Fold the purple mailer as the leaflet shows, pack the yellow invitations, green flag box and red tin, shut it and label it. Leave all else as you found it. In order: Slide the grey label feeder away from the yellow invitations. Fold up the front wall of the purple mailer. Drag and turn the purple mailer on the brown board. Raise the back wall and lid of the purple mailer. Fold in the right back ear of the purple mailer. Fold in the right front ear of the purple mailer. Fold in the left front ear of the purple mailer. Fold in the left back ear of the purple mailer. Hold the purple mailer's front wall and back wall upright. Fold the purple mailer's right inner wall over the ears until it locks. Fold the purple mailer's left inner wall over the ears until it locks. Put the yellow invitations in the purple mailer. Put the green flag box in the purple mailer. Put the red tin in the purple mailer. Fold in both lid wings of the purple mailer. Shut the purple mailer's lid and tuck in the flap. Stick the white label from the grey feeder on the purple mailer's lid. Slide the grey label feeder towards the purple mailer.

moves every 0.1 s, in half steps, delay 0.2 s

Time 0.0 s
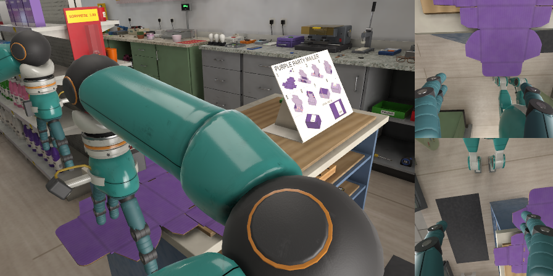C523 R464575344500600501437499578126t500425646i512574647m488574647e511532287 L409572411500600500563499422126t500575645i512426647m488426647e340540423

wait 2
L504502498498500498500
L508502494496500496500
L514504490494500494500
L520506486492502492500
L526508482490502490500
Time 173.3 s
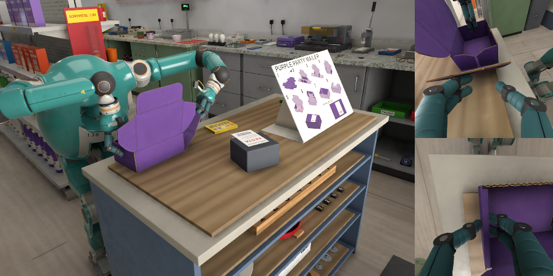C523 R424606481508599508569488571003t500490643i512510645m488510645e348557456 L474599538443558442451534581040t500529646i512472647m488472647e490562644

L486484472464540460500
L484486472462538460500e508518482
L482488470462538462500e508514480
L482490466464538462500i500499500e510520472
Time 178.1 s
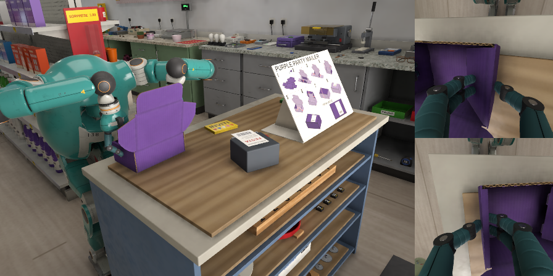C523 R424606481508599508569489571003t500490643i512510645m488510645e348557456 L457606514485597483568523569029t500525645i512479646m488479646e494566592

L498524496512500492500t500490498i500502500
L500522498510500494500t500490497i500503499m500502499
L500518500508500494500t500490497m500503499
L502518500508500496500t500490497i500504499m500504499
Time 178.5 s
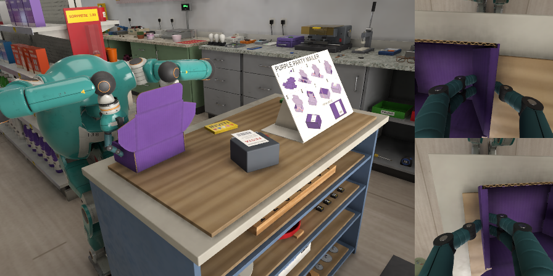C523 R424606481508599508569489571003t500490643i512510645m488510645e348557456 L457609515494599492570510571025t500522645i512480646m488480646e492564586

L502518500506500498500m500504499
L502516500504500498500t500490497i500505499m500505499
L502516502t500490497i500505499m500505499
L504518502t500489497i500506499m500506499
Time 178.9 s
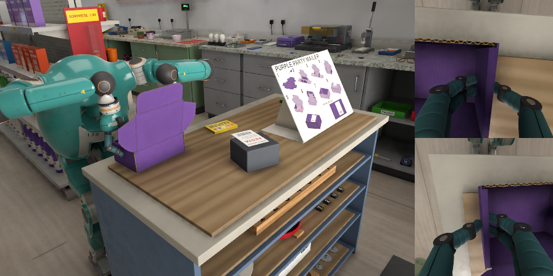C523 R424606481508599508569488571003t500490643i512510645m488510645e348557456 L458611515497600496570505571020t500519644i512482645m488482645e491564584

L504518504i500507498m500507498
L504520504t500489496i500508498m500508498
hold
Lt500488495i500510497m500510497
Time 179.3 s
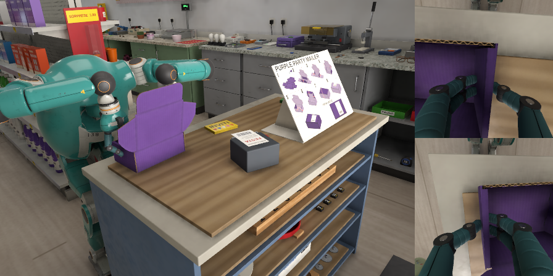C523 R424606481508599508569488571003t500490643i512510645m488510645e348557456 L458611516497600495570505571019t500518643i512481645m488481645e492564585

hold
Lt500486495i500511497m500511497
hold
Lt500485494i500512496m500513496
hold
Lt500483493i500514496m500514496
hold
L504520504502500502500t500482492i500514496m500515495
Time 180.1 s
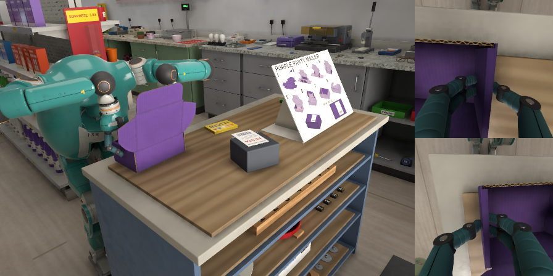C523 R424606481508599508569488571003t500490643i512510645m488510645e348557456 L458611516497600495570506571019t500517643i512482645m488482645e492565585

L506518504498500506500
L506514504494500508500t500481491i500515495m500516495
L504512504492500510500
L504510502492500512500t500480491i500517494m500517494
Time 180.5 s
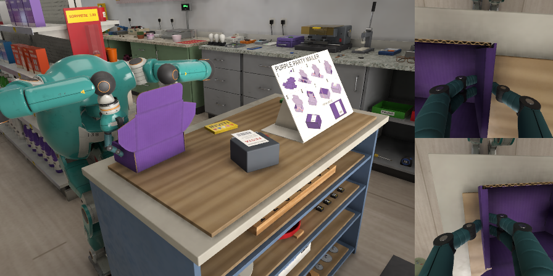C523 R424606481508599508569488571003t500490643i512510645m488510645e348557456 L458611516494599492570510571017t500516643i512482645m488482645e493565588

L504510502492500512500
L504508502492500512500t500480490i500519493m500519492
L504508502490500512500
L504508500490500510500t500480491i500520492m500521492
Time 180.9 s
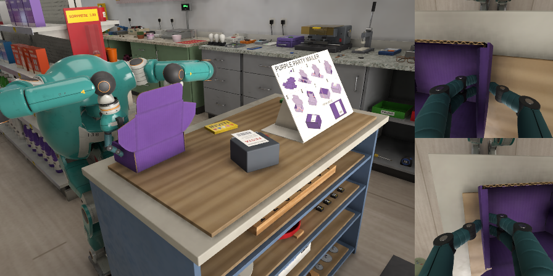C523 R424606481508599508569488571003t500490643i512510645m488510645e348557456 L459611516486598485569520570016t500515642i512482646m488482646e494567593

L502508500492500508500
L500506498496500508500
L500506498498500506500
L498504496t500481491i500513495
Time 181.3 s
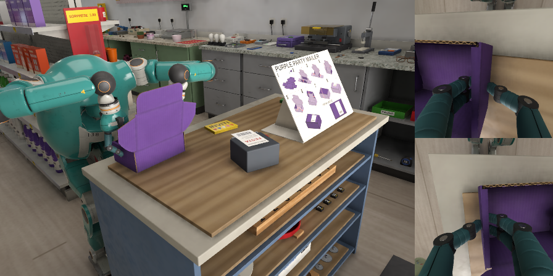C523 R424606481508599508569489571003t500490643i512510645m488510645e348557456 L459611517482596480568527568005t500511641i512489644m488489644e495568597

hold
Lm500514494
hold
hold
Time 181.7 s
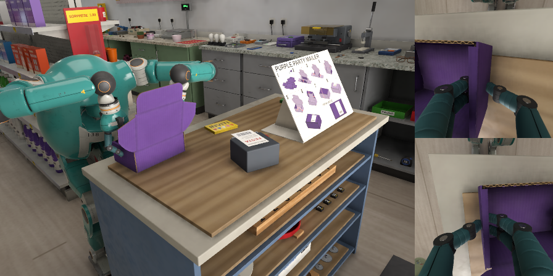C523 R424606481508599508569489571003t500490643i512510645m488510645e348557456 L459611517481596479568528568004t500510641i512490644m488490644e495569598

L496506494506500496500
L496510494512500490500
L496512492516500486500
L494514492516500486500
L494516494516500488500
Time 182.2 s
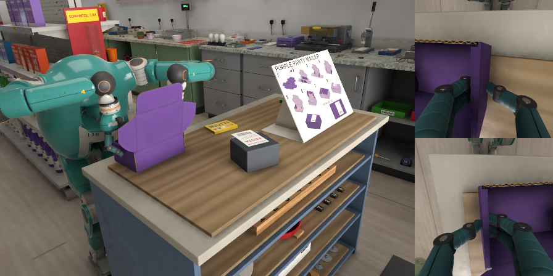C523 R424606481508599508569489571003t500490643i512510645m488510645e348557456 L459611517486598485569521570003t500510641i512490644m488490644e495568595

L496520494514500490500t500482491i500512495m500513494
L496520494510500494500
L496520494506500498500i500513494
hold
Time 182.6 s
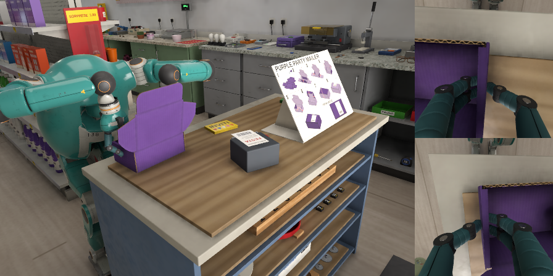C523 R424606481508599508569489571003t500490643i512510645m488510645e348557456 L459611517497600495570506571003t500511641i512490644m488490643e492566586

hold
R500518500 L498514496
R498514500 L500508496
R494512494502502502500 L500504492
R490510488 L498502484500502500500
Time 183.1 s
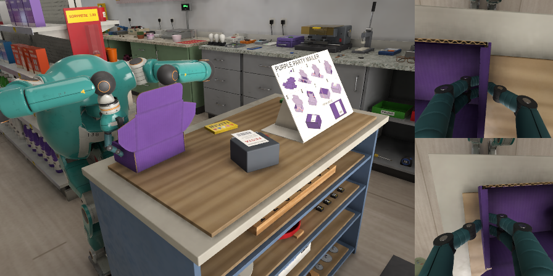C523 R424606481508599508569488571003t500490643i512510645m488510645e348557456 L459611517497600496570505571003t500511642i512491643m488491643e492565586

R486510480500504502500 L494502474500504500500
R484510474500506502500 L492502468500504502500
R484510472 L490502466500504502500
R486510476500504502500 L492502470500504500500
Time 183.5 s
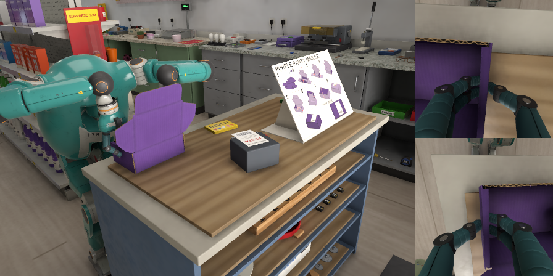C523 R423606478508599509571488570003t500490643i512511646m488511645e345557456 L459611513497600496572505570004t500511642i512491644m488490644e490565582

R490510484 L496502480
R494510490 L498502490
hold
L498502496
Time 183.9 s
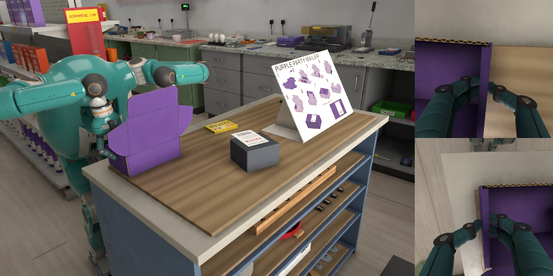C523 R420606475508599509572488568003t500490643i512511646m488511645e343557455 L457611508497600496573505568004t500511642i512491644m488490644e489566578

Ri500479490
hold
R500500498500500500500 L500500498500500500500
hold
Lt500480490i500515494m500515493
hold
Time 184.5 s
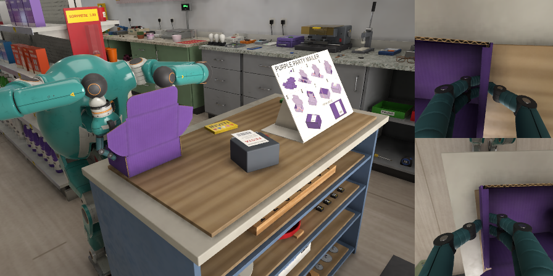C523 R420605474508599509573488568003t500490644i512511646m488510645e343557455 L457611508497600496573505568004t500511642i512490644m488490644e488566577

hold
Rt500516492i500486494m500488495 Lt500487494i500510496m500510496
Rt500504498i500497499m500497499 Lt500497499i500502499m500503499
Rt500499500i500501500m500501500 Lt500501500i500499500m500499500
Rt500498500i500502500m500502500 Lt500502500i500498500m500498500
Rt500497500i500503500m500503500 Lt500503500i500497500m500497500
Rt500495500i500506500m500506500 Lt500506500i500493500m500494500
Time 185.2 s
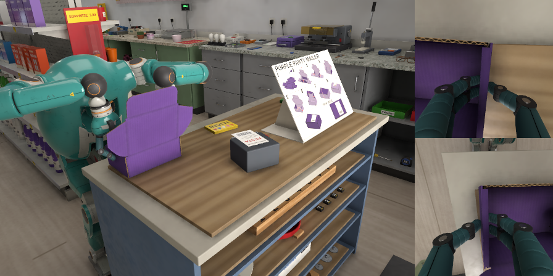C523 R420605474508599509573488568006t500488644i512512646m488512646e343557455 L457611508497600496573505568007t500512643i512489645m488488644e489565577

Rt500489501i500509501m500509501 Lt500509501i500491501m500492501
Rm500509501 Lt500508502m500492502
Ri500506500 Li500494502
Ri500503500
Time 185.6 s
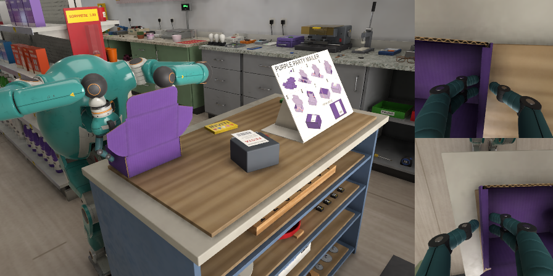C523 R420606474508599509572488568023t500479645i512520647m488519646e343557455 L457611508497600496573505568023t500521644i512481645m488481645e489566577

Lt500502501m500498501
hold
R500502500 Li500499500m500499500
R498506498 L498500500
R496502498500502502500 L496492500500500502500
R494482502 L496472502
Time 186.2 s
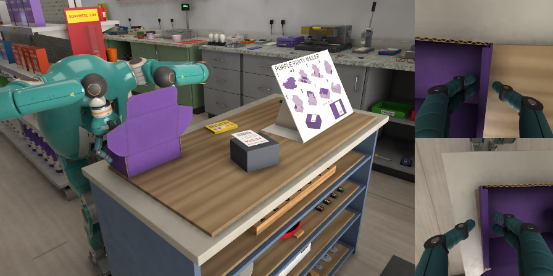C523 R420606474508599509572488568029t500476645i512522646m488522646e343557455 L457611508497600496573505568029t500524645i512478647m488478647e489566577

R494458506498500500500 L496448506
R490438510 L492432510
R490436512 L498428516502502500500t500506500i500494500m500494500
R494462506 L518446530502504500500t500515500i500486500m500485500
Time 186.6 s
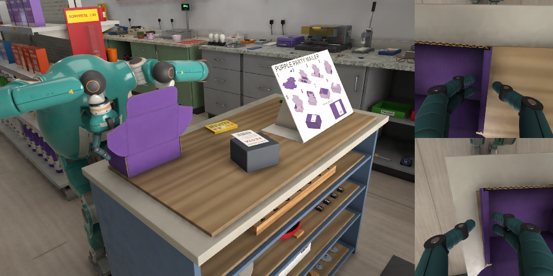C523 R419600475508599508573489567029t500476645i512522646m488522646e342554455 L456603509496600496573505568029t500524645i512477647m488477646e488561577

L542468546502504498500t500522500i500478500m500478500e518466552
L562490562502506498500t500526500i500474500m500473500e523468576
Re500498500 L574502571500508498500t500526500i500472500m500472500e525488588
L579510575502508500500t500529500i500474500m500476500e523504590
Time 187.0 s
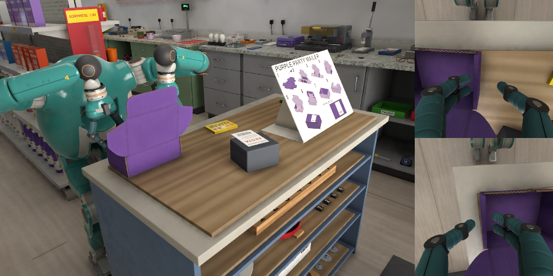C523 R418593476508599508573489568029t500476645i512522646m488522646e342552456 L462593516498600497575504566061t500540646i512462647m488462647e491554587

L579506573502510498500t500524499i500477498m500477498e517502590
L579510575502510498500i500482497m500483497e511504586
L579508575502508498500t500509498m500488498e505498586
L579508575504508498500t500506498
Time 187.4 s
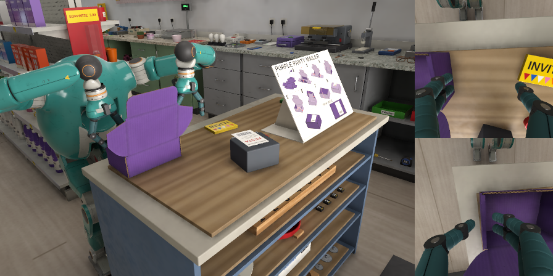C523 R418593476507599508573489568029t500476645i512522646m488522646e342552456 L479595532498600498580503560124t500572646i512431647m488432647e495555607

L579506575502508498500
L579508575502508496500t500501499i500499500m500499500
L568506566502508496500
L538504538
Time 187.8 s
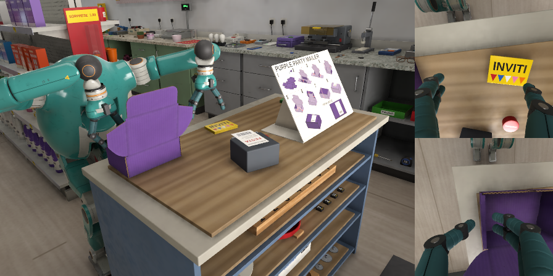C523 R418593476508599508573489568029t500476645i512522646m488522646e342552456 L496596549499600499583501556126t500580643i512423645m488423645e494554624

R500500500
hold
L500500498
hold
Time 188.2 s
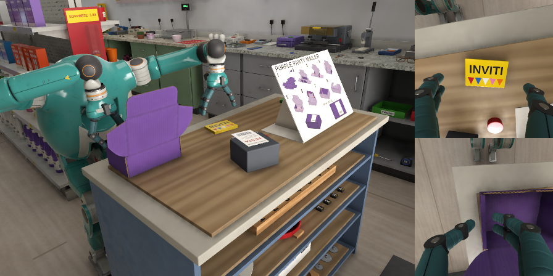C523 R418593476508599508573489568029t500476645i512522646m488522646e342551456 L503597556500600499585500553126t500579643i512423645m488422645e494554628

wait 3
L498500500
hold
hold
Re502508500 L504528500e502518502
L508554500e502524504
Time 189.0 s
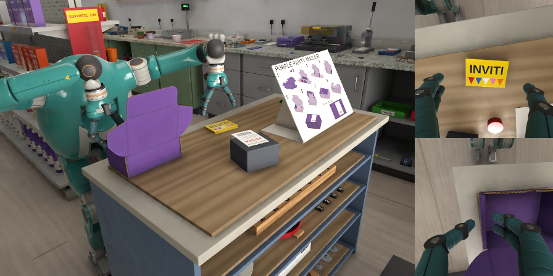C523 R418593476507599508573489568029t500476645i512522646m488522646e342551456 L503597555501600500585500553126t500579643i512423645m488422645e494554628

L510564500
L508556500
L502550500
L500540500t500493502i500505502m500506502
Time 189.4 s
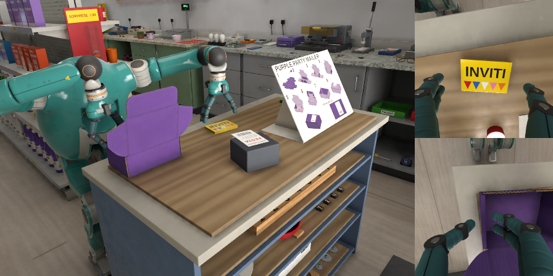C523 R418593476508599508573489568029t500476645i512522646m488522646e342553456 L505608555500600500585500553126t500579643i512423645m488422645e494558629

L500528500t500486502i500512502m500514502
L500516500i500512502
L500508500t500488500i500512500m500512500
Lt500493501i500511500m500511500
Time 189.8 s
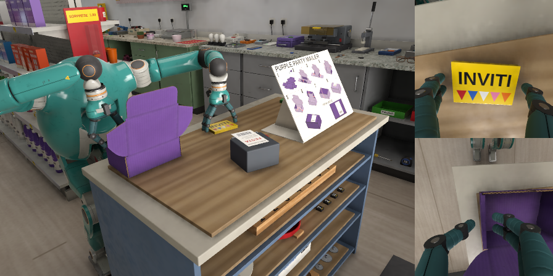C523 R418593476508599508573489568029t500476645i512522646m488522646e342553456 L505615555500600500585500553126t500573645i512427646m488428646e494560629

Lt500504501i500500501m500501501
Lt500500503i500501502m500503502
Lt500494503i500503502m500505502
Lt500488502i500509501m500510501
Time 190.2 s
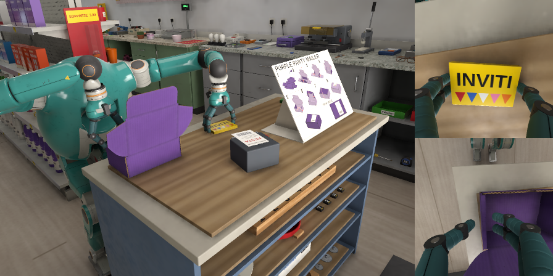C523 R418593476508599508573489568029t500476645i512522646m488522646e342553456 L505616555500600499585500553114t500567646i512436647m488436647e494560630

hold
L500502500i500510501m500510501
L500496500t500490501i500510501m500511501
L500488500t500489501
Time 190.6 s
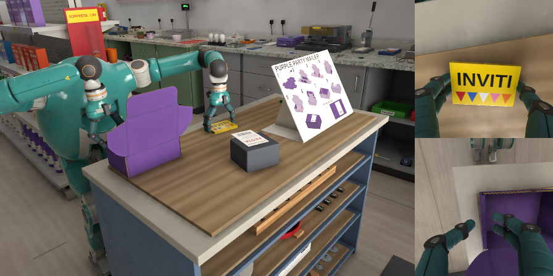C523 R418593476508599508573489568029t500476645i512522646m488522646e342553456 L505616555500600499585500553111t500565647i512437647m488438647e494560630

L500466500
L500446500
L500424500
L500416500
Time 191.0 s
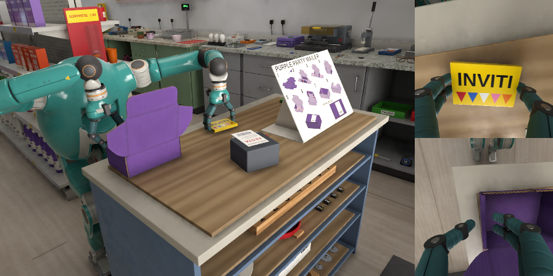C523 R418593476507599508573489568029t500476645i512522646m488522646e342553456 L505611555500600500585500553109t500565646i512439647m488439647e494559629

L500444500
L498480500
hold
L500500500
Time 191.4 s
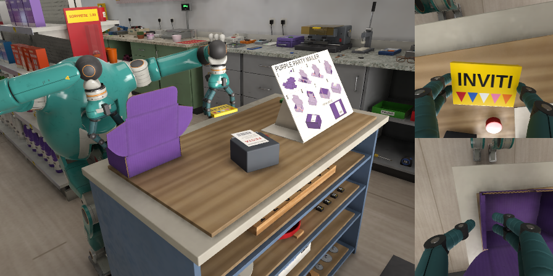C523 R418593476508599508573489568029t500476645i512522646m488522646e342553456 L505597555501600500585500553109t500565646i512439647m488439647e494556628

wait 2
R462488486498510498500 L468492468498498500500e504498478
R424474471496520494500 L436486434496496500500e508496448
R406470463494526492500 L419484423496496498500
R408472465494526492500 L421486425496496498500
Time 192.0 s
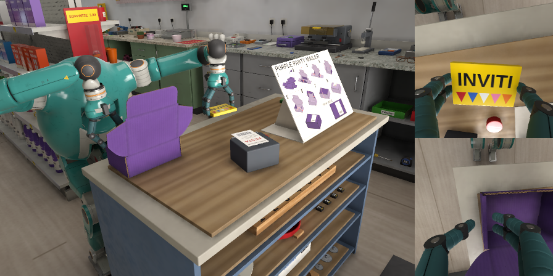C523 R412591474509599506576489564029t500476645i512522646m488522646e333551455 L500596551500600498584501554109t500565646i512439647m488439647e495556622

R412470467494524494500 L423488427498494500500
R412470467494524494500 L421490427498494500500
R410470465494526494500 L421492427498494500500
R414472469494524494500 L421494427500494502500e485496414
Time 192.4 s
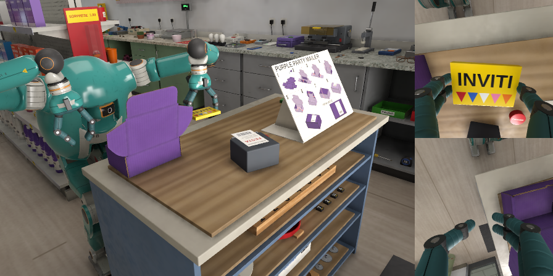C523 R393585466516599499586487549029t500476645i512522646m488522646e309548458 L483593535502600497582501557109t500565646i512439647m488439647e495556605

R448482482 L421494427500494502500e477480414
R484496494500504500500 L421496425500494502500e469468416
L423498425500494502500
L425500427502492500500
